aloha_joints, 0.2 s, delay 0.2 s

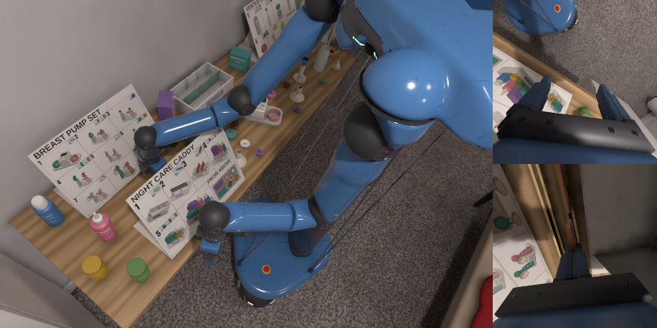R joints -20 29 57 0 -86 -29, 573 -33 109, 0 0 -100, -76 65 0, 5. L joints 9 -8 119 0 -112 -23, 375 261 183, 0 0 -100, 25 97 0, 84. Torso joints 845. Base. Camera 394 578 1131, -12 -54 -83, -99 7 10
[0.152, -0.132, 2.077, 0.001, -1.947, -0.408, 0.89, -0.353, 0.513, 0.988, 0.001, -1.496, -0.508, 0.05, 0.845, 0.000, 0.000, 0.000]

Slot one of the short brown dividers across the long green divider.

[0.151, -0.132, 2.078, 0.001, -1.947, -0.407, 0.89, -0.304, 0.420, 1.349, 0.002, -1.770, -0.365, 0.00, 0.845, 0.000, 0.000, 0.000]
